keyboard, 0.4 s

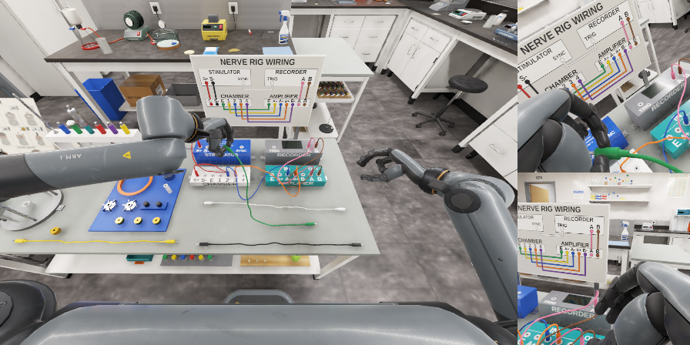R 312 409 332, -61 75 27, 8 -28 96, 27, tips 17 25 123, 25 69 125, 6 69 125, -13 40 66. L -95 370 379, 22 98 5, -19 9 -98, 0, tips 15 -34 107, 25 -54 109, 6 -45 64, -14 -42 56. Base. Head 0 52. Camera 665, 0 79 62, 100 0 0

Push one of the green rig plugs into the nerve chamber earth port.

R> a81 f11 w38 q1 L> a52 f47 s27 k11 q6 l9
